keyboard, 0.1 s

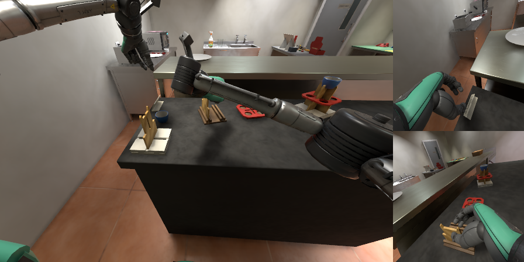R 40 206 477, -18 64 75, 97 1 23, 18, tips 15 30 124, 24 64 126, 6 63 125, -10 40 66, -21 39 60. L -197 137 583, 24 95 20, 70 -2 -71, 26, tips 15 -26 124, 24 -67 126, 6 -68 125, -10 -40 66, -22 -39 59. Base. Head 8 34. Camera 1333, -1 64 77, 100 1 0

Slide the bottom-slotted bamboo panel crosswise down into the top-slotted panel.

R> a1 f5 w6 x4 L> x1
